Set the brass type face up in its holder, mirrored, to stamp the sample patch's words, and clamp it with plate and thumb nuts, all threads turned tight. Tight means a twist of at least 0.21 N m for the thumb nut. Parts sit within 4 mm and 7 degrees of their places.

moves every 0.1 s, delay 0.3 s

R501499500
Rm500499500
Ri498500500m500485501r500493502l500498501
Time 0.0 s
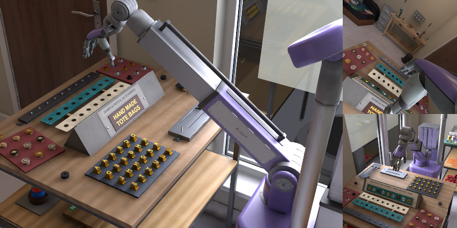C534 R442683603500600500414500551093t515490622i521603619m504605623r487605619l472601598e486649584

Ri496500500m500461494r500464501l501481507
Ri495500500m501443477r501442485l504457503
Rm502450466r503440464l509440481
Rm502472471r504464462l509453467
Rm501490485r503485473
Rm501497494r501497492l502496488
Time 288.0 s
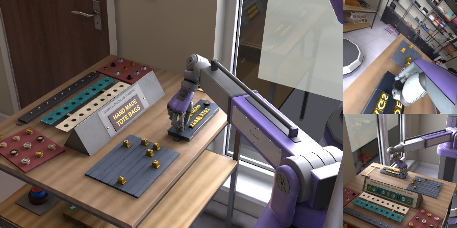C534 R516747594500600500422500437020t515528622i524563623m506565623r491530575l483531566e542696593

R501499500501557500500r500499496l501499496
R501500500501557500500i498491498r500499496
R502500500501557500500m500490496r500499496l500500497
R502500500501556499500r500499496
R502500500501556499500
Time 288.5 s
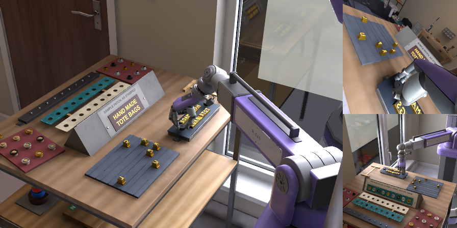C534 R515747594501600499403501525020t515529622i524563623m506565623r492529570l484530560e552696568

R503500499502556499500i498490498r500500496l500501499
R503500499502554499500
R503500499501555499500i498491498
R503500499500556499500
R503499499500557498500
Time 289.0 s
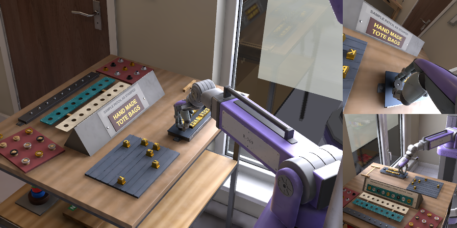C534 R515747594499600499480501598019t516530622i524563623m507565623r492528565l483531557e541695548

R503499499500557498500
R502500499500556498500i498489498r500501498
R502500498499557498500
R502499498499558498500
R502499498499555498500t499515495i498491498m499493498
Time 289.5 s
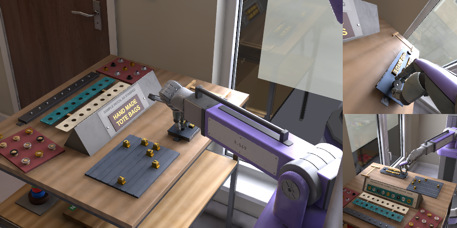C534 R516747595498600500567501574020t517529622i524563623m507564623r492528565l483531557e517696552

R501499498499537499500
R501499498499516499500
hold
hold
R501499498499497500500t500514496i498493499m500495498
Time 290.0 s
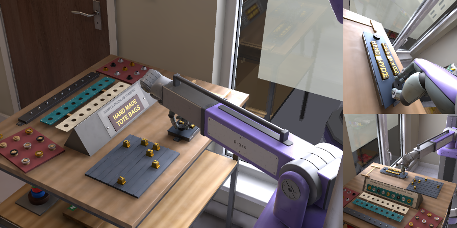C534 R516747595500600501600500507020t516528622i524562623m506563623r492529564l483531557e505696569

R501499498499492500500t500506498i499497499m500498499
R501500498499474500500t500499500i500501500m500501500r500499500l500500499
R501500498500455500500r500499500l499500500
R501499498500445500500t499499500m500501500r500501500l500500501
R501499498500443500500i500501500m500501500r500501500l500500501
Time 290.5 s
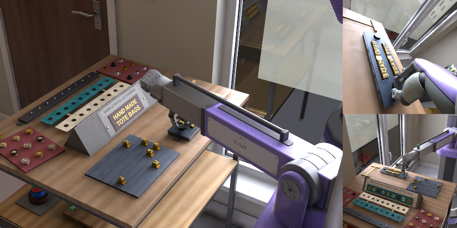C534 R516747595500600499595500531022t517526622i524563623m506564623r492528564l483531556e506696566

R500499499501443500500t499498500i500501500m500503500l501500500
R500499499501442501500t499495500i500507500m500507500r500500503l500500502
R500499499501442501500t499496500i499510500r500499505l501499506
R500498500501443501500t499499500i499507499r499501510l500501510
R500498500501444501500t499501500i499501499l500501505
